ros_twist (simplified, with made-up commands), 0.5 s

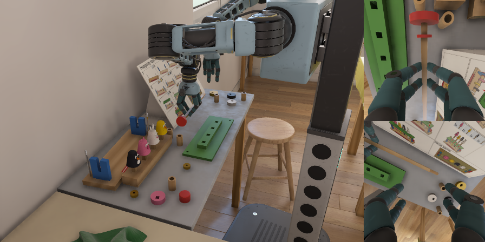R 413 -153 169, 0 1 -100, 61 -80 -1, 79, tips 19 -47 131, 19 47 131, -19 47 131, -19 -47 131. L 412 45 77, 0 4 -100, 98 18 1, 2, tips 19 9 130, 19 -9 131, -19 -9 131, -19 10 130. Base. Camera -159 1012 631, 47 -75 -47, -85 -52 -3

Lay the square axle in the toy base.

right_twist: {linear: {x: 0.000, y: 0.002, z: 0.000}, angular: {x: 0.00, y: 0.00, z: 0.00}}
right_gripper: {position: 0.078}
right_thumb: {thumb_x: 0.000, thumb_y: 0.000, thumb_z: 0.000}
right_index: {index_x: 0.000, index_y: 0.000, index_z: 0.000}
right_middle: {middle_x: 0.000, middle_y: 0.000, middle_z: 0.000}
right_ring: {ring_x: 0.000, ring_y: 0.000, ring_z: 0.000}
left_twist: {linear: {x: -0.024, y: 0.236, z: 0.113}, angular: {x: -0.06, y: -0.02, z: 0.04}}
left_gripper: {position: 0.000}
left_thumb: {thumb_x: 0.000, thumb_y: 0.000, thumb_z: 0.000}
left_index: {index_x: 0.000, index_y: 0.000, index_z: 0.000}
left_middle: {middle_x: 0.000, middle_y: 0.000, middle_z: 0.000}
left_ring: {ring_x: 0.000, ring_y: 0.000, ring_z: 0.000}
cmd_vel: {linear: {x: 0.000, y: 0.000}, angular: {z: 0.000}}
